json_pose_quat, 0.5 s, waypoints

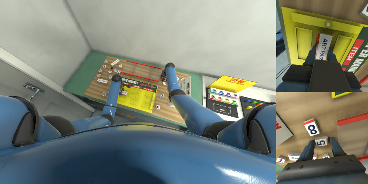R 666 -264 850, 17 -6 -98, 33 94 0, 54. L 490 176 855, 0 0 -100, 97 -26 0, 39. Base. Camera 93 2 1667, 44 1 -90, 3 -100 0
{"right": {"position": [0.666, -0.264, 0.850], "rotation": [0.087, 0.167, 0.982, -0.016], "gripper": 0.054}, "left": {"position": [0.490, 0.176, 0.855], "rotation": [0.000, 0.794, 0.608, -0.002], "gripper": 0.039}, "base": [0.000, 0.000, 0.000]}

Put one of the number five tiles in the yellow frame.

{"right": {"gripper": 0.030}, "left": {"position": [0.491, 0.176, 0.855], "gripper": 0.054}}
